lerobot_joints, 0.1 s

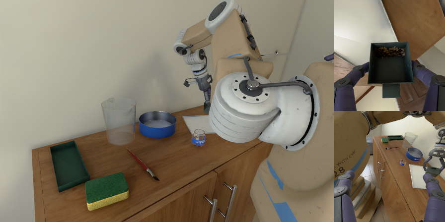R joints 107 40 -57 102 -64 52 164, 318 -68 327, -28 84 -47, 92 37 12, 126, tips 0 -74 146, 0 74 147. L joints 127 -2 138 71 74 21 25, 539 271 97, 24 -42 -88, 96 -4 28, 65, tips 0 43 146, 0 -39 146. Torso joints 362. Camera -250 362 383, 90 13 -41, 16 -99 5
{"right_j1.pos": 106.7, "right_j2.pos": 40.2, "right_j3.pos": -56.8, "right_j4.pos": 101.7, "right_j5.pos": -63.6, "right_j6.pos": 51.6, "right_j7.pos": 163.8, "right_grip.pos": 100, "right_thumb_x.pos": 0.0, "right_thumb_y.pos": -74.4, "right_thumb_z.pos": 146.1, "right_index_x.pos": 0.0, "right_index_y.pos": 73.6, "right_index_z.pos": 146.7, "left_j1.pos": 127.0, "left_j2.pos": -1.7, "left_j3.pos": 137.9, "left_j4.pos": 71.5, "left_j5.pos": 74.0, "left_j6.pos": 21.1, "left_j7.pos": 25.1, "left_grip.pos": 52, "left_thumb_x.pos": 0.0, "left_thumb_y.pos": 43.1, "left_thumb_z.pos": 145.7, "left_index_x.pos": 0.0, "left_index_y.pos": -38.6, "left_index_z.pos": 146.4, "t1.pos": 361.6}

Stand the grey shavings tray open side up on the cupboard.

{"right_j1.pos": 106.7, "right_j2.pos": 40.2, "right_j3.pos": -56.8, "right_j4.pos": 101.7, "right_j5.pos": -63.6, "right_j6.pos": 51.6, "right_j7.pos": 163.8, "right_grip.pos": 100, "right_thumb_x.pos": 0.0, "right_thumb_y.pos": -74.4, "right_thumb_z.pos": 146.1, "right_index_x.pos": 0.0, "right_index_y.pos": 73.6, "right_index_z.pos": 146.8, "left_j1.pos": 125.6, "left_j2.pos": -1.7, "left_j3.pos": 137.2, "left_j4.pos": 68.5, "left_j5.pos": 74.3, "left_j6.pos": 18.9, "left_j7.pos": 18.3, "left_grip.pos": 40, "left_thumb_x.pos": 0.0, "left_thumb_y.pos": 30.9, "left_thumb_z.pos": 144.2, "left_index_x.pos": 0.0, "left_index_y.pos": -20.8, "left_index_z.pos": 143.4, "t1.pos": 361.6}
